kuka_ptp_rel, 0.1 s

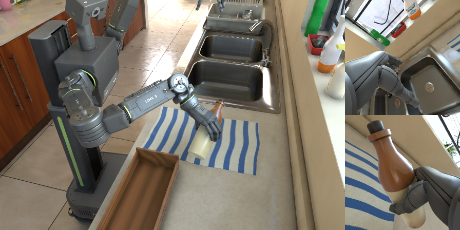R joints 109 59 -97 105 58 -81 69, 586 -311 101, 15 -9 -98, 91 -38 17, 54, tips 14 5 104, 17 71 105, 3 73 106, -11 74 102, -23 71 92. L joints 157 17 -136 62 133 -77 27, 547 156 373, 0 0 -100, -100 0 0, 81, tips 13 10 103, 18 -89 104, 3 -90 105, -11 -90 102, -24 -88 86. Torso joints 601. Base. Camera 568 -995 723, -12 77 -63, 99 15 0

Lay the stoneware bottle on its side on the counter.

R: PTP_REL {A1 2.21, A2 -2.84, A3 -4.07, A4 -0.54, A5 1.34, A6 0.04, A7 -0.90}
R: GRIP(39.4)
L: PTP_REL {A1 0.01, A2 0.02, A3 -0.01, A4 0.06, A5 -0.01, A6 0.04, A7 0.02}
